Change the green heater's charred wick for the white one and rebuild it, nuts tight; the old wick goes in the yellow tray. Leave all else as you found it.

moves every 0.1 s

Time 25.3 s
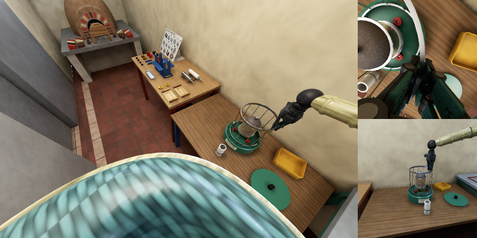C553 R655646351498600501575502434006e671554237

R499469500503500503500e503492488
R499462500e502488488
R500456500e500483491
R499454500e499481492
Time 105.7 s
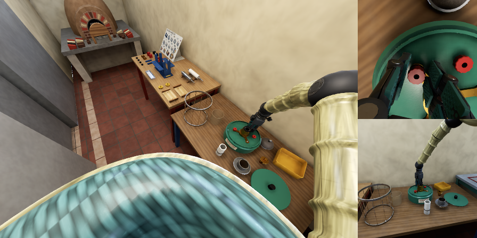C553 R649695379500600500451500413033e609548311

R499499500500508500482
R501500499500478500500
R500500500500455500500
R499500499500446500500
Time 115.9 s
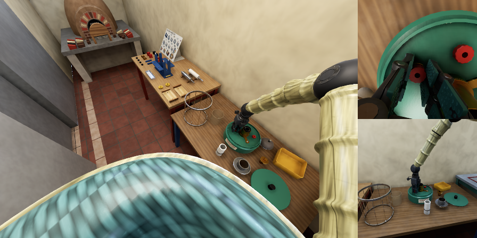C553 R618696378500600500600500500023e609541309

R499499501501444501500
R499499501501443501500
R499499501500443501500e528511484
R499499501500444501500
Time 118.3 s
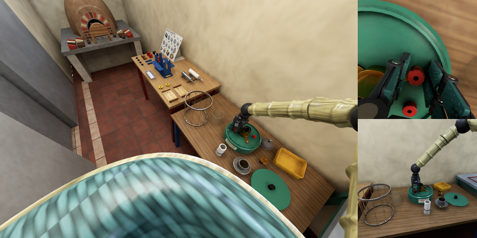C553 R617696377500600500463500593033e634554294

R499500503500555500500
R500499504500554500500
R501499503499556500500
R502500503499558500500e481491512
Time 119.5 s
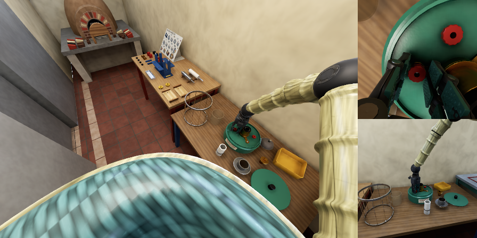C553 R618696377500600500579500439033e606540311

R500499501500526500500
R500499501500498500482
R500500499500468500500
R500500499500448500500
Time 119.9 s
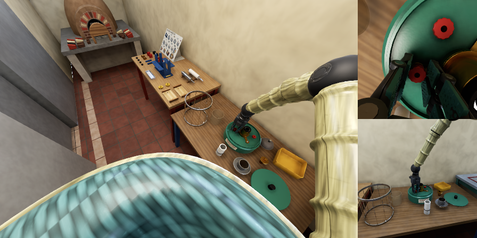C553 R618696378500600500579500438025e605539311

R500500499500442500500
R500499499500441500500
R500499499500441500500e531510484
R500499500500441500500
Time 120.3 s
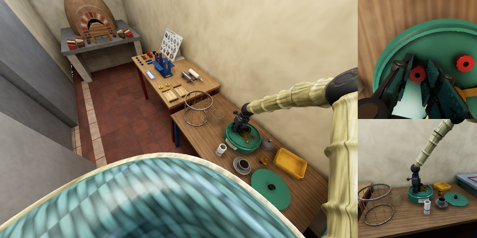C553 R618696378500600500598500522024e617543305

R500499500500441501500
R500499500500441501500
R500499500500443501500
R500499500500444501500
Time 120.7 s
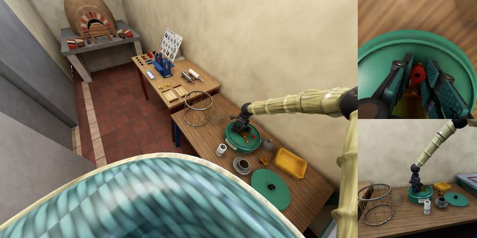C553 R618696378501600500545500589024e627548299

R500499500500445501500e522516485
R500499500500445501500
R500499500500445501500e521518484
R500499500500446500500e519518485
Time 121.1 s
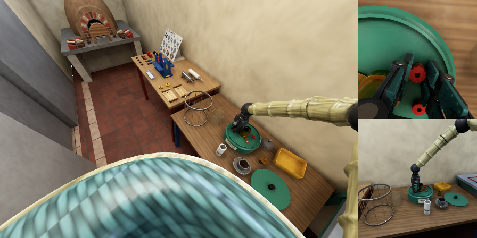C553 R618696378500600500463500593024e635555294

R500499500500447500500
R500499500500447501500e513515489
R499499500500447501500e520527482
R499498500500448500500e524536477
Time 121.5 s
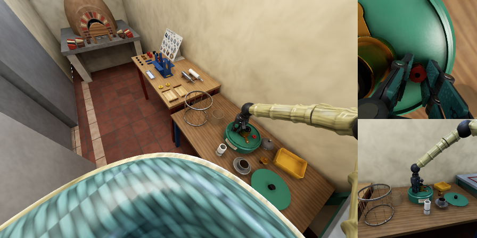C553 R618696377500600500407500538024e642563287

R500498500500459501500
R500498500500479501500
hold
hold
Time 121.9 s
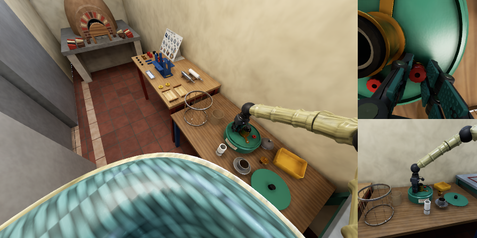C553 R619696377500600500400500501024e646569284

R500498500500522500510e500497501
R500498500500543500508
R498498499500551500500e497491503
R495500497500550500500
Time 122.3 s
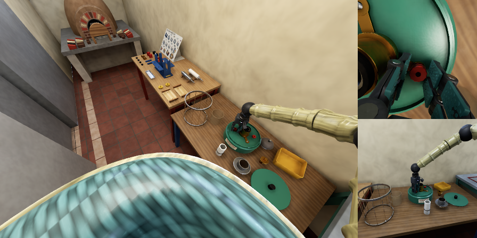C553 R618696378500600500413500549032e645567285

R495501497500550500500e496492504
R496501499500550500500e495493505
R497500501500551500500e493492507
R499499503500550500500
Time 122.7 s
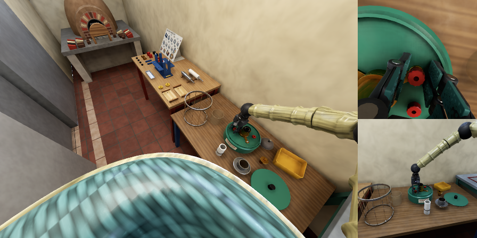C553 R617696377500600500472500596032e642563288

R499499503500551500500e492492508
R500499503500552500500
R500500503500552500500
R502500503499554500500e489490509
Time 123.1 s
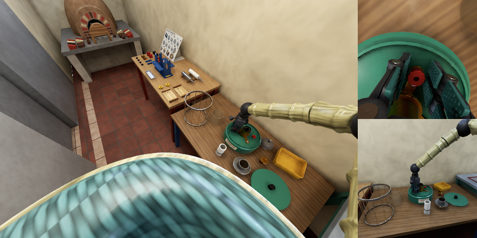C553 R617696379500600500548500588032e638559291

R502500503500554500500
R503500501500553500500e492491506
R503499500500553500500
R503500498499553500500
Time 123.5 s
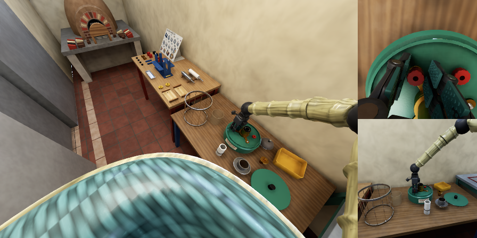C553 R618696379500600500597500525032e634555295

R501500497500553500500e486486510
R499499495500554500500
R498499494500554500500e483484511
R496499496499555500500e479485513
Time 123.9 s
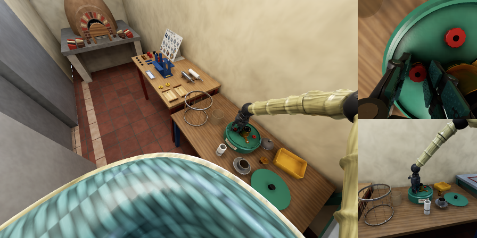C553 R618696377500600500584500446032e627548299

R496500499499557500500e476486514
R496500501500558500500e474487515
R500500502500558500500e475490514
R505500501499557500500
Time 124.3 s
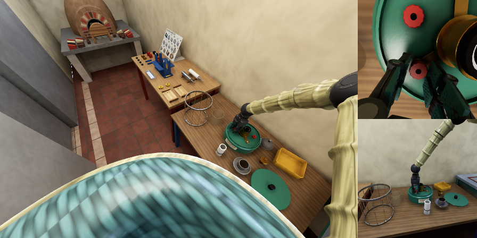C553 R617696377500600500511500401032e616542306

R505499501499538499500
R502499501500513499483
R500500500500482500500e511503494
R500500499500456500500
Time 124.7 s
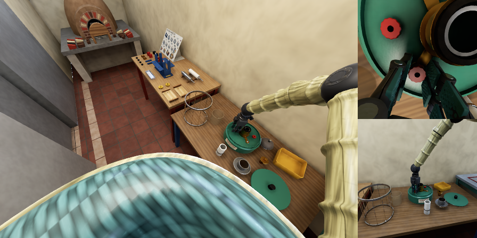C553 R618696378500600500489500401025e614541307

R501500499500444500500e528511485
R501500499500441501500
R500500500500441501500
R500500500500442500500
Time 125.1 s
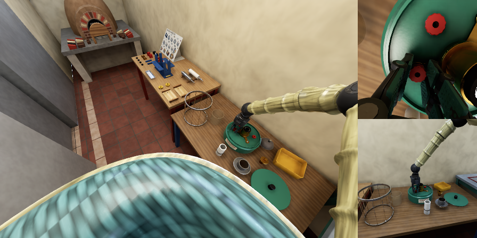C553 R618696378500600500568500427025e624546301

R500500500500443500500e523515485
R500500500500444501500
R500500500500444501500
R500499500500446501500e522520484
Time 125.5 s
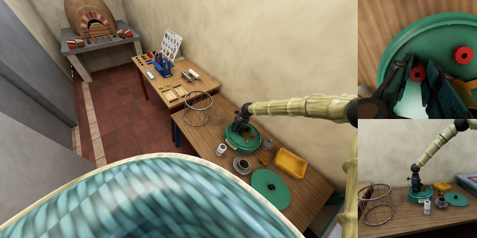C553 R618696378500600500600500505025e632552296

R500499500500447501500
R500499500500447501500e515516488
R500499500500447501500
R499499501500448501500e512515490
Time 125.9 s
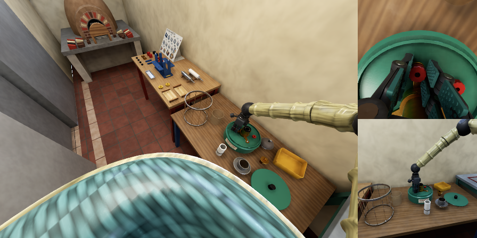C553 R618695378501600500565500576025e639558290

R499499500500449501500
R499499500500448501500e509513492
R499499500500448501500
R499499500500448501500e507510493
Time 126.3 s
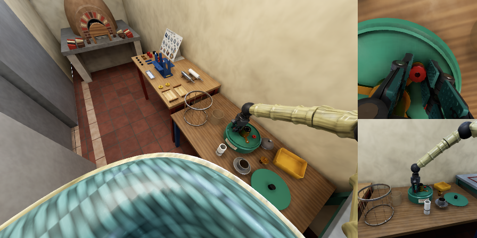C553 R618695378500600500493500600025e643564287

R499499500500449500500
R499499500500449500500e506510494
R499499500500449500500
R499499500500449500500e505508496
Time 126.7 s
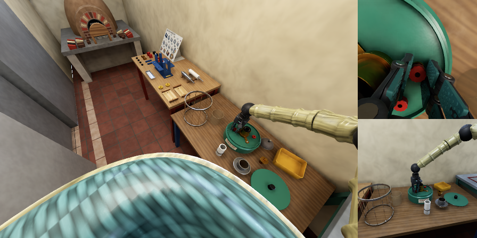C553 R618696378500600500425500566025e645568285

R499499500500449500500
R499499500500449500500
R500499500500464500500
R500499500500485500500
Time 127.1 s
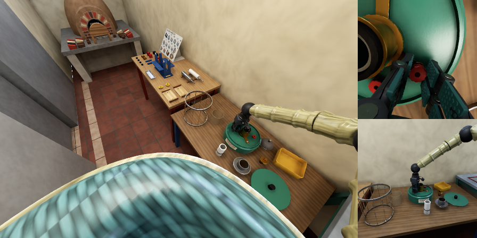C553 R618696378500600500400500503025e646570284

hold
hold
R500499500500522500510e501502499
R500499500500543500508
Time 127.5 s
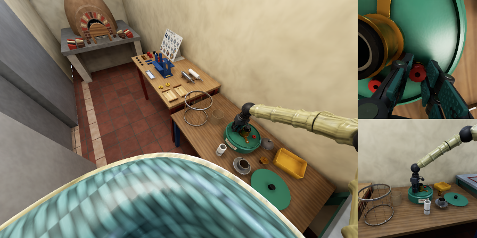C553 R618696378500600500401500514026e646570283

R498499499500550500500e498494502
R496499497499549500500
R496500497499549500500e496492504
R497499500500550500500e495490505
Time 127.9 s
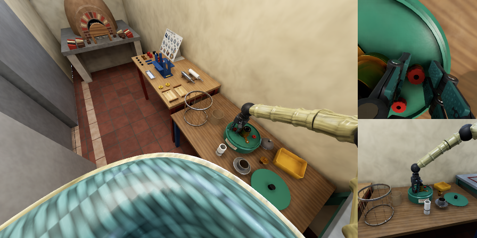C553 R617695377500600500437500578033e645566285

R497500501500551500500e494491506
R498500502500551500500
R499501502499551500500e493495507
R501499503499552500500
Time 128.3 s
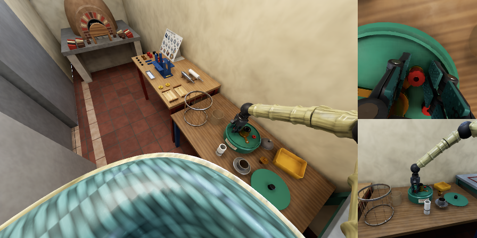C553 R617696378500600500510500599033e642563288

R501499503500553500500e492492508
R501499503500553500500
R502500502500554500500e491490508
R502500502500553499500
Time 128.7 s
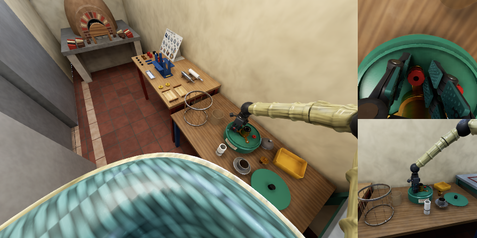C553 R617695379500600500579500561033e638559291

R502500501499553500500e488489510
R502499499499554500500e490490508
R502499497500553500500
R501500494500553500500
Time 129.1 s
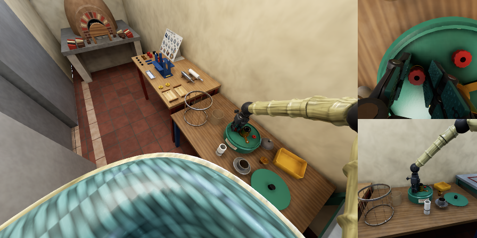C553 R618696379500600500599500484033e633553295

R498500494500553500500e485484510
R495499496500553499500e483485511
R496500498499555500500
R497500500499558500500
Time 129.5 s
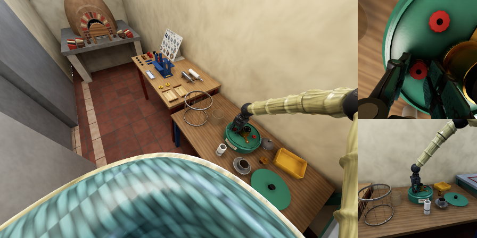C553 R617695377500600500555500417033e625546300

R498500502500558500500
R499499504500559500500e474489515
R502499502500559500500e477492513
R506500499499558499500
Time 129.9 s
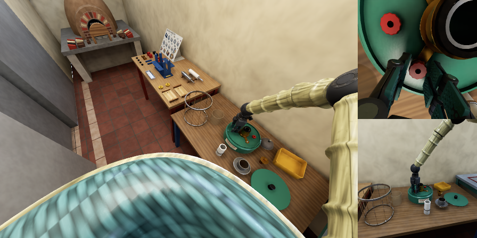C553 R617696378500600500470500405033e614542307

R506500499500541500500
R502499500500517500482
R500499499500486500500e509503496
R499500500500458500500
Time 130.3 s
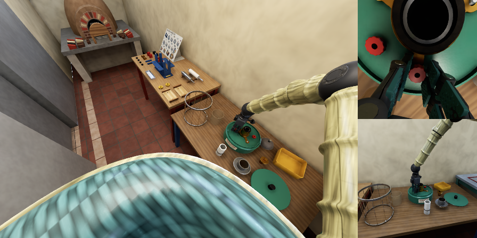C553 R618695378500600500445500416024e611541308

R500500499500444500500e527510486
R500500499500440500500
R500500499500440500500
R500500500500441501500e527515484
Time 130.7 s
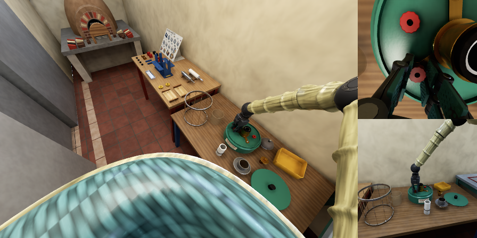C553 R618695378500600500530500404023e622544302

R500500500500442501500
R500500500500443500500e523515485
R500500500500444500500
R500500500500446501500
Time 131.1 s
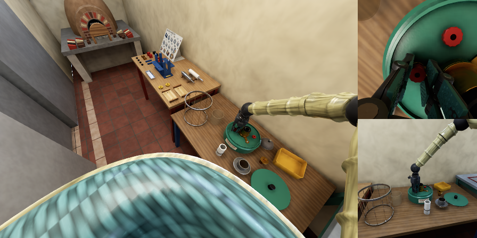C553 R618696378501600500592499460023e631551296

R500500500500446501500e521519484
R500500500500446501500e520519484
R500500500500447501500e515517488
R500500500500448501500
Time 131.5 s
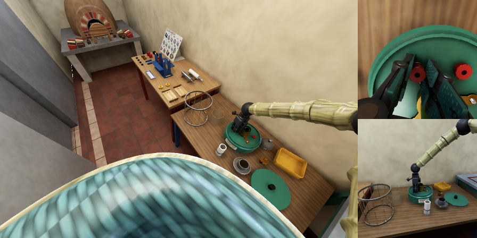C553 R618695378500600500592500540023e638558291

R500500500500449501500e511512490
R500500500500449501500e511514490
R500499500500449501500
R500499500500449500500e507511494
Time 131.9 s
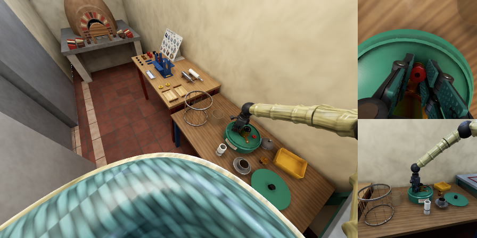C553 R618695378500600500537500593023e642562288

R500499500500448500500
R500499500500449501500e506509494
R500499500500449500500e506511494
R500499500500449500500
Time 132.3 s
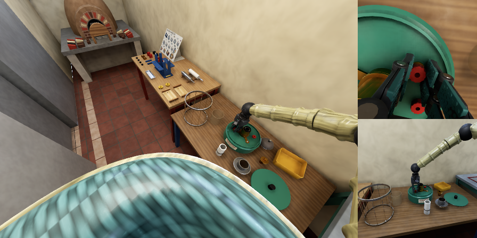C553 R618695378500600500461500592023e645567285

R500499500500449500500e504507496
R500499500500449500500
R500499500500464500500
R500499500500485500500
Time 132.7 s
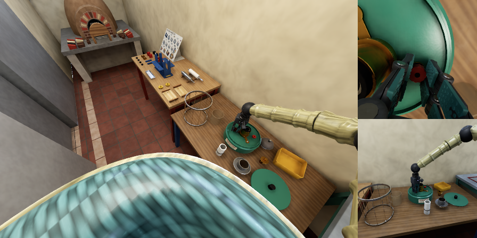C553 R618695377500600500411500546023e646569284

hold
hold
R497500499500522500510
R495500497500545500500
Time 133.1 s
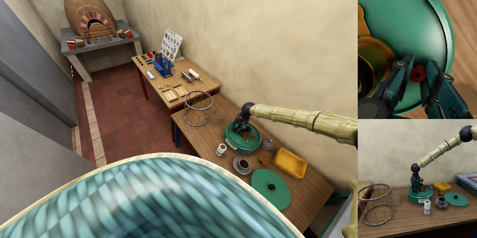C553 R618695378500600500417500555023e645568284

R495500497500554500500e460444536
R497499500500554500500e449438543
R500496504499557499500
R499499503499557500500
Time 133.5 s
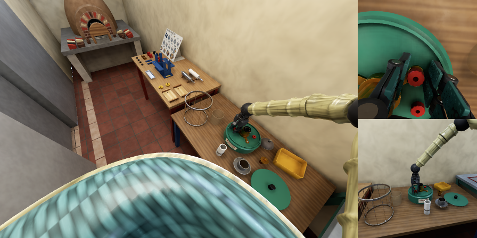C553 R617695377500600500484500599033e632550296

R502500502500556500500
R502500503500556500500
R501499501499555500500e481489511
R504499498499554499500
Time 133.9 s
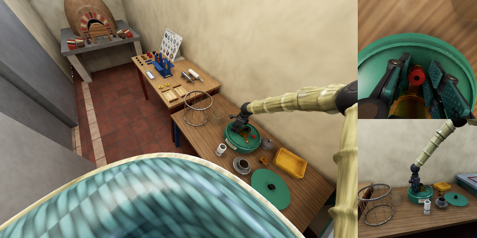C553 R617695378499600500564500577033e622545303

R505500497500537499500
R502500498500513500482
R500499500500483500500
R500500500500457500500
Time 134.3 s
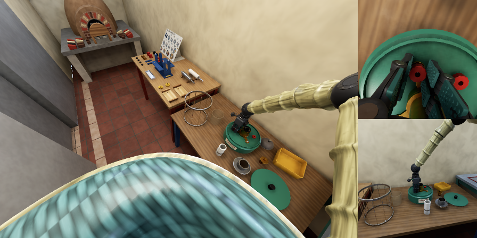C553 R618695378500600500578500562025e619543304

R500500500500445500500e526513484
R500500500500442500500
R500499500500443501500
R499499500500445501500
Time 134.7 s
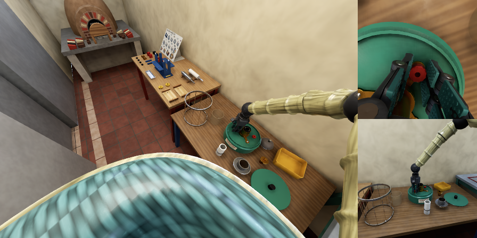C553 R618695378500600500505500600025e629549298

R499499500500445501500
R499498500500445501500e518515487
R499497500500447501500
R499496500500448501500e517516487
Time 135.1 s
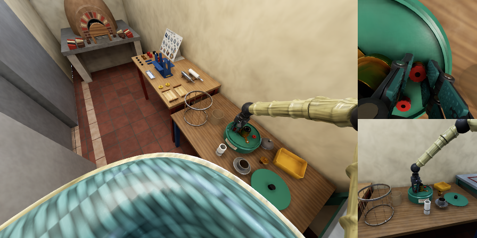C553 R618695378500600500430500571025e635555293

R499495500500447500500e521520482
R498494500500448501500e528536475
R499498499500455501500
R502501499500474500500
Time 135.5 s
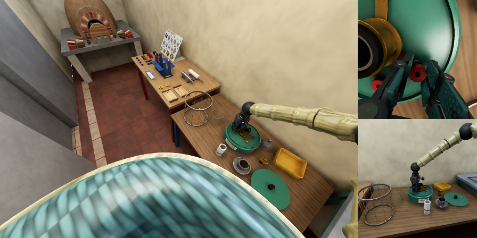C553 R618694378500600500400500504025e645566285

hold
R498500500500499500500
hold
hold
